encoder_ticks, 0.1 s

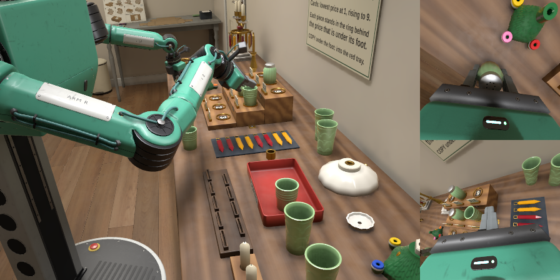R joints 63 -10 -78 84 23 -58 71, 566 340 948, 55 65 -53, 55 -76 -36, 0. L joints 104 129 -117 100 -107 66 -153, 181 774 790, 12 14 -98, 77 -64 0, 50. Torso joints 600. Base. Camera 697 -755 1313, -22 86 -46, 97 22 -6
2770,1931,1162,3003,2309,1391,2852,0,3230,3518,713,3188,832,2796,302,50,600,0,0,2048

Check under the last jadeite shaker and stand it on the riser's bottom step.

2770,1932,1163,3004,2310,1390,2852,0,3209,3524,766,3208,849,2831,300,39,600,0,0,2048
